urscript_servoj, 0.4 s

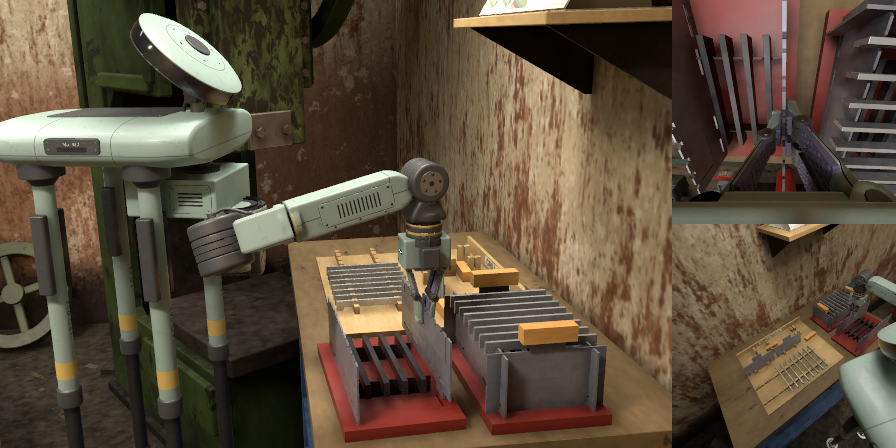R joints 79 107 -73 101 -70 102 -84, 650 -199 137, 0 0 -100, 93 37 0, 3. Torso joints 611. Base. Camera 775 -1408 630, -22 94 -26, 98 22 -3
servoj([1.3789, 1.8620, -1.2741, 1.7709, -1.2159, 1.7889, -1.4696])
rq_move(249)
set_torso([0.611])
set_base([0.000, 0.000, 0.0000])

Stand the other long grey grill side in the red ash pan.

servoj([1.3819, 1.8588, -1.2789, 1.7802, -1.2189, 1.7817, -1.4661])
rq_move(255)
